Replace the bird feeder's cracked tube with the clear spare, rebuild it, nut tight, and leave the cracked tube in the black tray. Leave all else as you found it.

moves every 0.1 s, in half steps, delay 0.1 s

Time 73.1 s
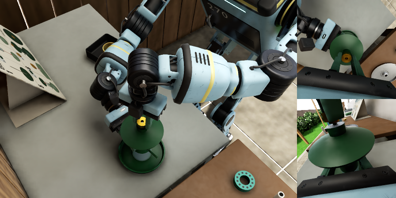C553 R502700358560532427423500436059e493687473 L499678362500600499581500442028e576634369

L500506500500610500500e502500499
L500506500500610500500
L500506500500610500500
L500506500500610500500
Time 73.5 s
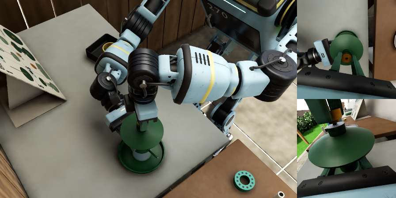C553 R502700358560532427423500436059e493687473 L499678362500600499514499401028e576634369

L500506500500610500500e497500499
L500506500500610500500
L500506500500610500500
L500506500500610500500
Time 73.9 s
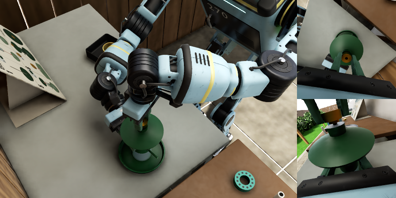C553 R502700358560532427423500436059e493687473 L499678362500600499438500422028e576635369

L500506500500610500500e502502499
L500506500500610500500
L500506500500608500500
L501506502500610500500e503498498
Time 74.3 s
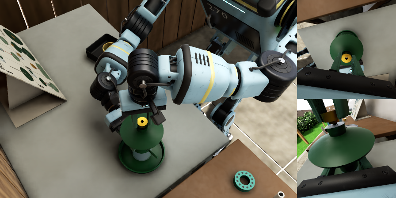C553 R502700358560532427423500436059e493688473 L499678362500600499400500491028e576635369

L501506502500610500500
L500506500500608500500
L502506499500610500500
L502506499500610500500e503502498
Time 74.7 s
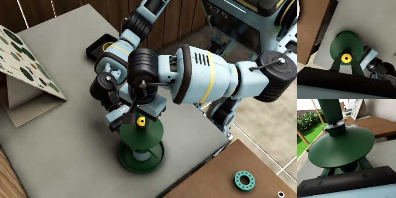C553 R502700358560532427423500436059e493687473 L499678362500600499425501566028e576635369

L502506499500602500500
L502506499500564500500
hold
hold
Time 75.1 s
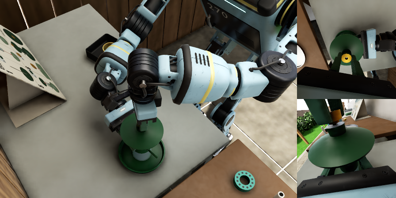C553 R502700358560532427423500436059e493687473 L499678362500600499482501598028e576635369

L502506499500502500500
hold
hold
L502506499502500499510
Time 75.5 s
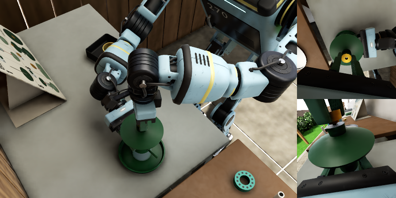C553 R502700358560532427423500436059e493687473 L499678362500600499485501599028e576635369

hold
L500504500500500500500
hold
L500498500500492500500
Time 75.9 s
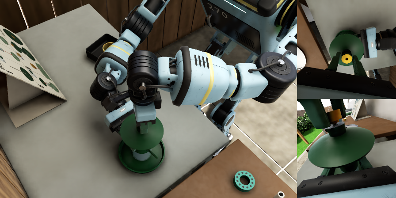C553 R502700358560532427423500436059e493687473 L499679362501600500485500599038e576636369

L500498500500454500500
L500500500500414500500e502496499
L500500500500394500500
L500498500499390498500
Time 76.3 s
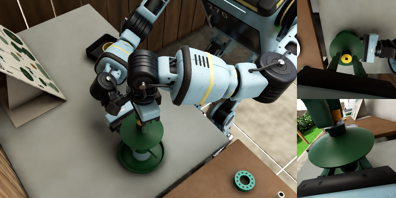C553 R502700358560532427423500436059e493687473 L499679362501600500453500589038e576635369

L500498500499390498500
L500502500500390500500e502498499
L500500500500390500500
L500498500500390500500
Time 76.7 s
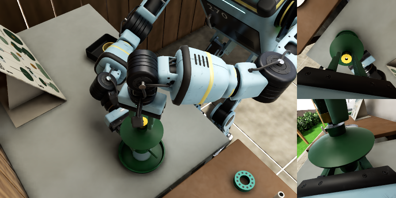C553 R502700358560532427423500436059e493688473 L499679362501600500403501526038e576635369

L501500502500390500500e499500498
L500500500499390498500
L500500500499392498500e501496502
L501500502500390500500
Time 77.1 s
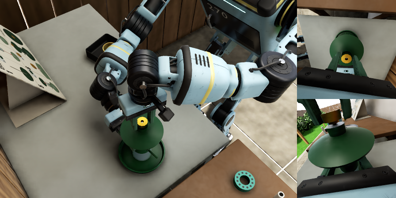C553 R502700358560532427423500436059e493687473 L499678362501600500415500447038e576635369

L502498499500390500500
L500498500500390500500e503496501
L498500501500390500500
L500500500500390500500
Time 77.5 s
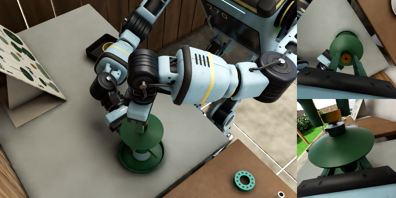C553 R502700358560532427423500436059e493688473 L499678362501600500481500402038e576635369

L500502500500392500500
L500500500500390500500e497494499
L501500502500390500500
L500498500500390500500
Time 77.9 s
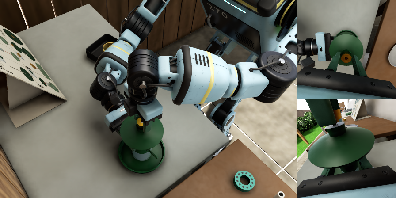C553 R502700358560532427423500436059e493688473 L499678362500600500559499419038e576635369

L500498500500390500500
L500500500500390500500e496494501
L500500500500390500500
L500498500500390500500
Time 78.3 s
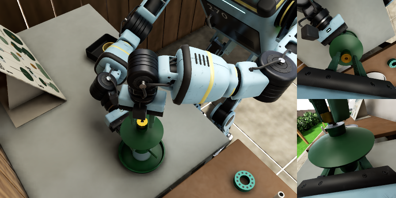C553 R502700358560532427423500436059e493688473 L499678362501600499599499489038e576634369

L500500500500390500500
L500498500500392500500e500492500
L501500502500390500500
L500498500500396500500
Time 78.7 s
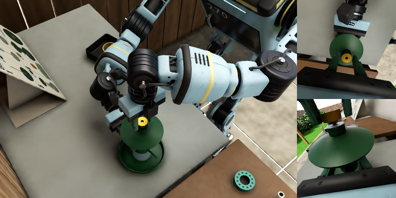C553 R502700358560532427423500436059e493687473 L499678362501600500576500565038e576634369

L500502500500436500500
L500500500
hold
L500498500500500500462
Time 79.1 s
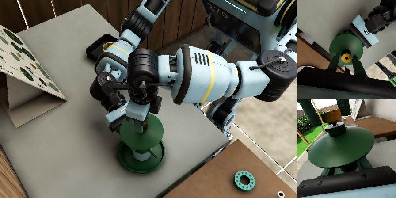C553 R502700358560532427423500436059e493687473 L499678362500600500536500593038e576634369

hold
hold
hold
L500500500500508500500
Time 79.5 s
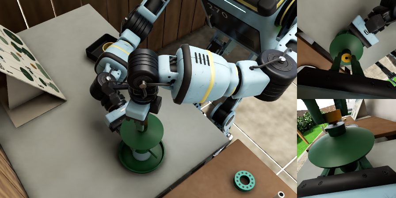C553 R502700358560532427423500436059e493687473 L499678362500600500536500593028e576634369

L500500500500546500500
L500500500500586500500
L500500500500604500500e500496500
L500500500500608500500
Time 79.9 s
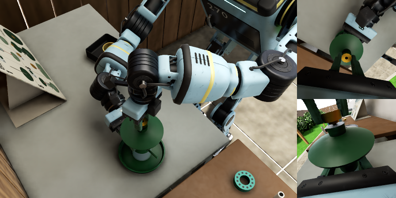C553 R502700358560532427423500436059e493687473 L499678362501600500564500577028e576634369

L500500500500608500500
L500500500500608500500
L500500500500608500500e503498501
L500500500500608500500
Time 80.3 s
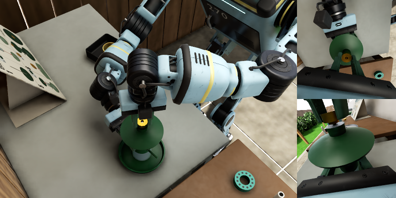C553 R502700358560532427423500436059e493688473 L499678362501600499600499507028e576635369

L500500500500608500500
L501500502500608500500
L501500502500608500500e499498498
L502500499502608499500
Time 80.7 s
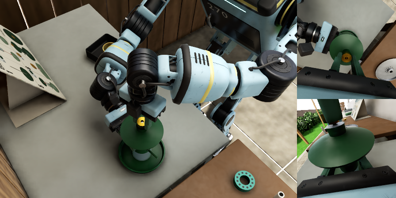C553 R502700358560532427423500436059e493687473 L499678362500600499574499433028e576635369

L502500499502608499500
L502500499500608500500e502498499
L500502500500608500500
L500502500502608499500
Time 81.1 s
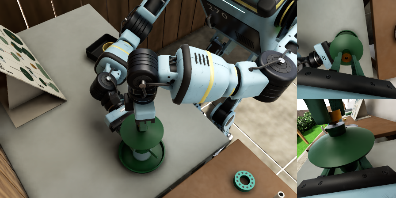C553 R502700358560532427423500436059e493688473 L499678362500600499502499400028e576635369

L500502500500608500500
L502500499500608500500e499498498
L502500499502608499500
L500500500502608499500
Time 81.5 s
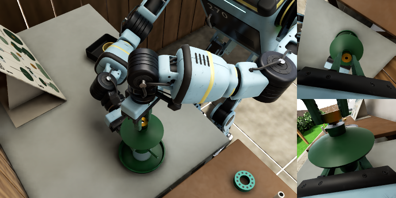C553 R502700358560532427423500436059e493687473 L499678362500600499429500430028e576635369

L500502500500608500500e500496500
L500502500500608500500
L500502500500608500500
L500502500500608500500
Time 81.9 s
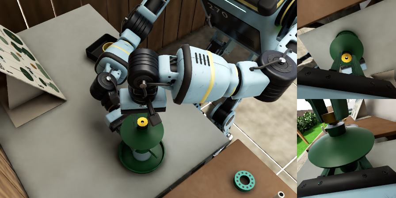C553 R502700358560532427423500436059e494687472 L499678362500600499400500503028e576635369

L500502500502608499500
L500500500500608500500e497498499
L500500500500608500500
L498500501500602500510
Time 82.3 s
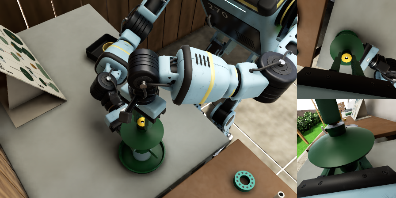C553 R502700358560532427423500436059e493687473 L500678362500600500433501574028e576635369

L498500501500566500500
L500500500500526500500
hold
L500500500
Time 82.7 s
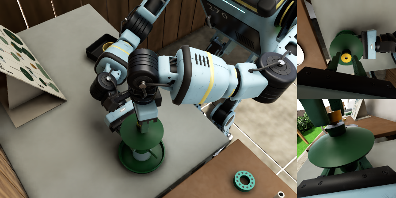C553 R502700358560532427423500436059e493688473 L499678362500600500477501597038e576636369

hold
hold
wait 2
L500500500500454500500e500494500
L500500500500408500500
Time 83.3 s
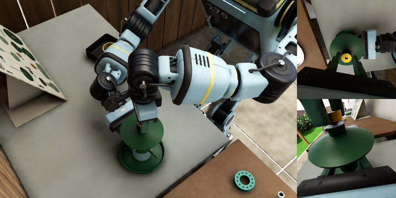C553 R502700358560532427423500436059e493688473 L499678362500600500473501596038e576636369

L500498500500392500500
L500500500500392500500e500496500
L500500500500390500500
L500500500500388500500
